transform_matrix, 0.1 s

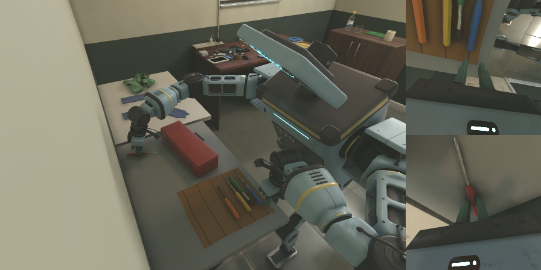R 673 -380 14, 19 -8 -98, 36 93 0, 15. L 319 126 49, 0 -1 -100, -100 1 0, 25. Base. Camera 730 409 719, -35 -69 -64, -89 46 -1
right matrix: -0.912 0.365 0.186 0.673 0.357 0.931 -0.078 -0.380 -0.201 -0.005 -0.980 0.014; gripper: 0.015
left matrix: -0.013 -1.000 0.004 0.319 -1.000 0.013 -0.008 0.126 0.008 -0.004 -1.000 0.049; gripper: 0.025
base: 0.000 0.000 0.000

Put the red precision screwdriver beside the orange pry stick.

right matrix: -0.912 0.365 0.185 0.672 0.356 0.931 -0.079 -0.380 -0.201 -0.006 -0.979 0.020; gripper: 0.009
left matrix: -0.013 -1.000 0.004 0.319 -1.000 0.013 -0.008 0.126 0.008 -0.004 -1.000 0.050
